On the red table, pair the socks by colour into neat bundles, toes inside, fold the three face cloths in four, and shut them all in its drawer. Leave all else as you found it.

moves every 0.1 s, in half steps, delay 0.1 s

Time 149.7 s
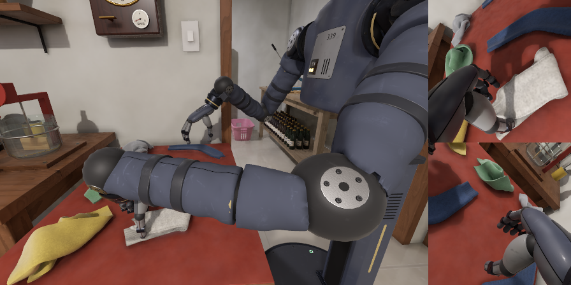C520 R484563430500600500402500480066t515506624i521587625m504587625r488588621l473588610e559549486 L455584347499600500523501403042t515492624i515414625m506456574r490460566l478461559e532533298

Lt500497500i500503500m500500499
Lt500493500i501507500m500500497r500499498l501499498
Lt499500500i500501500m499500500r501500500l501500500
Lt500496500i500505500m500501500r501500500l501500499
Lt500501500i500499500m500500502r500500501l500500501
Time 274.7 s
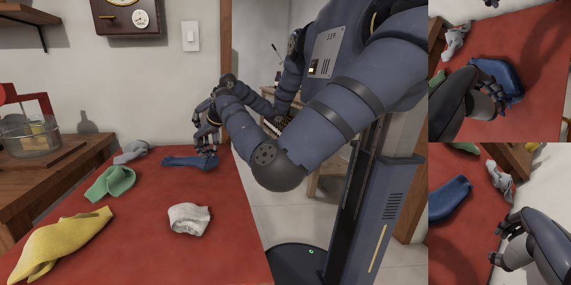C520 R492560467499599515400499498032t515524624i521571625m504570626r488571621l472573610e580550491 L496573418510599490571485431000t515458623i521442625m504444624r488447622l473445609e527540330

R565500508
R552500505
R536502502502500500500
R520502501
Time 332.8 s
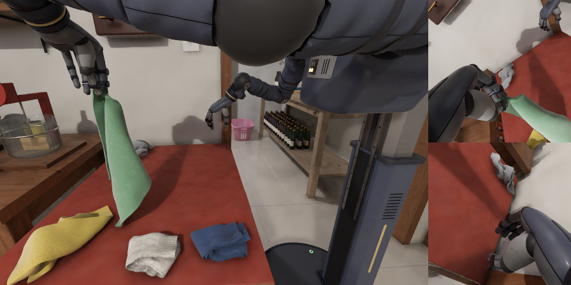C520 R503560468500598518400500498040t515520625i521574626m504575626r488575621l472576610e587532511 L439508358498598520511521403000t516459623i521443626m504444625r488449622l472447609e510487299

hold
Li500510497
hold
hold
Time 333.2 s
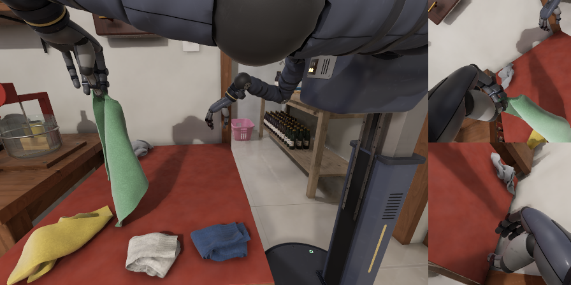C520 R503560468500598518400500498040t515520625i521574626m504575626r488575621l472576610e587532511 L439508358498598520511521403000t516460623i521444626m504445625r488449622l472447609e510487299

Lr500501500l500501500
Lt500489496
hold
hold
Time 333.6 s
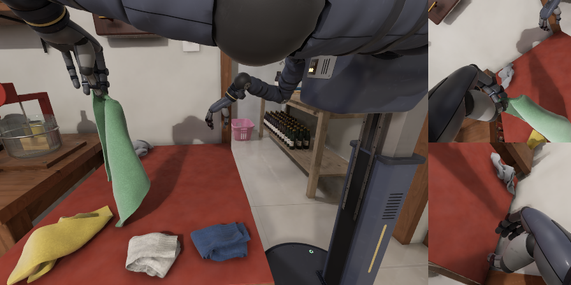C520 R503560468500598518400500498040t515520625i521574626m504575626r488575621l472576610e587532511 L439508358498598520511521403000t516460623i521444626m504445625r488450622l472448609e510487299

hold
hold
hold
hold
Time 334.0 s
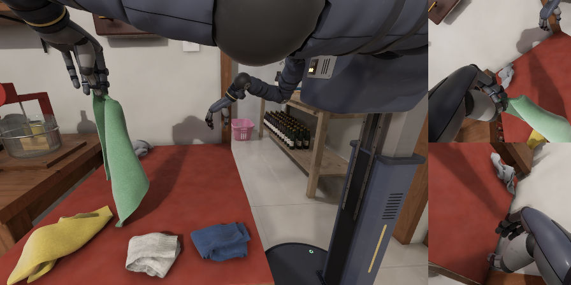C520 R503560468500598518400500498040t515520625i521574626m504575626r488575621l472576610e587532511 L439508358498598520511521403000t516460623i521444626m504445625r488450622l472448609e510487299

hold
hold
hold
hold
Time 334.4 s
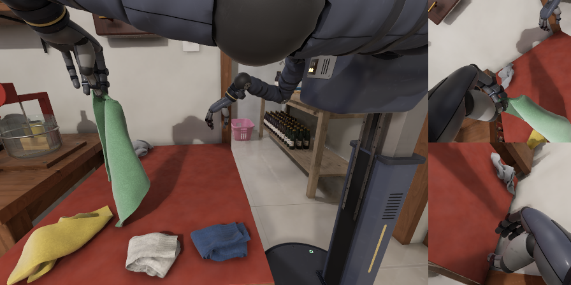C520 R503560468500598518400500498040t515520625i521574626m504575626r488575621l472576610e587532511 L439508358498598520511521403000t516460623i521444626m504445625r488450622l472448609e510487299

hold
hold
hold
hold
L504504504
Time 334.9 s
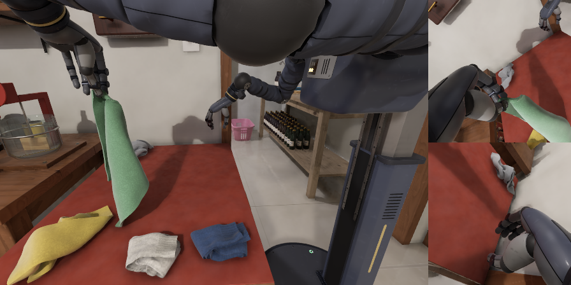C520 R503560468500598518400500498040t515520625i521574626m504575626r488575621l472576610e587532511 L439508358498598520511521403000t516460623i521444626m504445625r488450622l472448609e510487299

L511510509498500500500
L519522517496500498500e507508488
L525532525496500498500e509510483
L534540532494500500500e509520483
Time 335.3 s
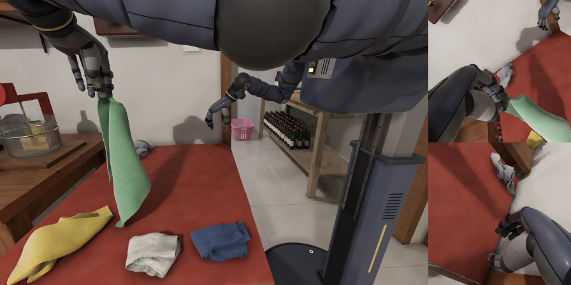C520 R503560468500598518400500498040t515520625i521574626m504575626r488575621l472576610e587532511 L442511361498598518511519402000t516460623i521444626m504445625r488450622l472448609e511489297

L538546536494500500500e509524485
L540548538494500498500
L540546538494500498500
L540546538
